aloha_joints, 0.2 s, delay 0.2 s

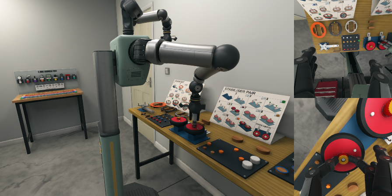R joints 82 56 -106 127 -71 -19 105, 375 -236 96, 3 4 -100, 59 80 5, 18, tips 0 -18 144, 23 80 145, 0 18 146, -23 78 145. L joints -19 147 51 110 -82 54 -120, 430 224 529, 0 0 -100, 0 -100 0, 126, tips 0 76 145, 23 -74 147, 0 -74 147, -23 -74 147. Torso joints 870. Base. Camera -208 -980 495, 34 91 -24, 93 -36 -3
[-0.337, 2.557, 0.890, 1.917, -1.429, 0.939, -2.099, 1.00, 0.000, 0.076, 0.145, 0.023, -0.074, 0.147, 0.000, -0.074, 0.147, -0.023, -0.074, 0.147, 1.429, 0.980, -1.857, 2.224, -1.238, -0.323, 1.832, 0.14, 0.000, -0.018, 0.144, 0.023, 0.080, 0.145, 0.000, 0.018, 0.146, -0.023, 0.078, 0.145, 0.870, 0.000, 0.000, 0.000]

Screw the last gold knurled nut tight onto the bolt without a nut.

[-0.343, 2.565, 0.887, 1.906, -1.428, 0.940, -2.105, 1.00, 0.000, 0.076, 0.145, 0.023, -0.074, 0.147, 0.000, -0.074, 0.147, -0.023, -0.074, 0.147, 1.415, 0.979, -1.889, 2.204, -1.193, -0.354, 1.902, 0.03, 0.000, 0.014, 0.125, 0.023, 0.078, 0.144, 0.000, -0.031, 0.111, -0.023, 0.078, 0.145, 0.869, 0.000, 0.000, 0.000]
